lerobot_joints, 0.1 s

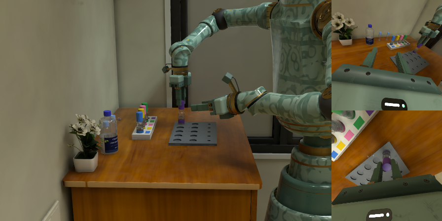R joints 96 60 -115 103 -118 77 -122, 452 -342 108, -1 0 -100, -58 -81 1, 24. L joints 38 54 -72 127 -24 -30 -94, 440 72 191, 69 -69 -20, -71 -71 0, 52. Torso joints 312. Base. Camera 666 1384 520, -8 -96 -25, -100 9 -2
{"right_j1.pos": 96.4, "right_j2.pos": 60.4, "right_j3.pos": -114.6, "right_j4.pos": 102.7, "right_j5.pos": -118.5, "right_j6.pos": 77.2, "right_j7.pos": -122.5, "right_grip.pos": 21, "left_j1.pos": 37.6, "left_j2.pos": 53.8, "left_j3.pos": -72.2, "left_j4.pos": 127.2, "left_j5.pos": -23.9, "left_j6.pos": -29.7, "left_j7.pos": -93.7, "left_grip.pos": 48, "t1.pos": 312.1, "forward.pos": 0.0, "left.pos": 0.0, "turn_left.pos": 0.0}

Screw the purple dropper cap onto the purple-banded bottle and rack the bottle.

{"right_j1.pos": 95.2, "right_j2.pos": 60.0, "right_j3.pos": -114.6, "right_j4.pos": 102.0, "right_j5.pos": -118.7, "right_j6.pos": 75.9, "right_j7.pos": -122.0, "right_grip.pos": 13, "left_j1.pos": 37.7, "left_j2.pos": 53.7, "left_j3.pos": -72.3, "left_j4.pos": 127.2, "left_j5.pos": -23.9, "left_j6.pos": -29.8, "left_j7.pos": -93.7, "left_grip.pos": 48, "t1.pos": 312.1, "forward.pos": 0.0, "left.pos": -0.1, "turn_left.pos": 0.0}
